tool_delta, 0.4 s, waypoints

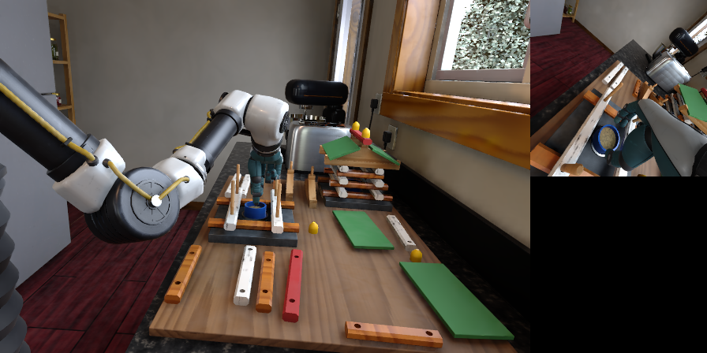R -2 274 783, 1 100 0, 0 0 100, 48, tips 15 15 124, 24 78 126, 7 78 125, -10 40 66, -22 40 59. Base. Camera 366, 2 28 96, 100 -6 0

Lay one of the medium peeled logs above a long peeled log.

R515466429499501475486t500507500i500492500m500492500r500500500l500500500 B500500500
